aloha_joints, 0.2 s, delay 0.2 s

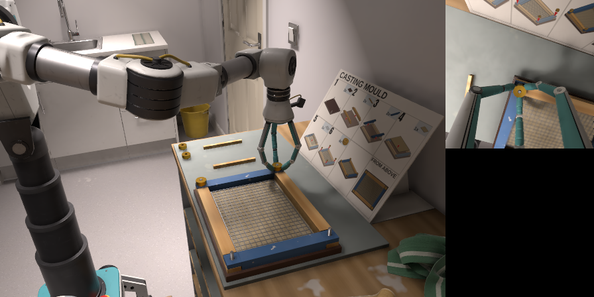R joints 75 33 -84 77 78 -85 146, 679 -210 919, 0 0 -100, -21 -98 0, 23, tips 0 -19 199, 15 9 199, -16 9 199. Torso joints 448. Base. Camera 315 -1049 1459, 21 86 -47, 96 -27 -6
[1.310, 0.568, -1.462, 1.337, 1.360, -1.482, 2.552, 0.13, 0.000, -0.019, 0.199, 0.015, 0.009, 0.199, -0.016, 0.009, 0.199, 0.448, 0.000, 0.000, 0.000]

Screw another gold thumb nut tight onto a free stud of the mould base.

[1.304, 0.567, -1.451, 1.335, 1.354, -1.487, 2.915, 0.15, 0.000, -0.020, 0.199, 0.016, 0.009, 0.199, -0.017, 0.009, 0.199, 0.448, 0.000, 0.000, 0.000]
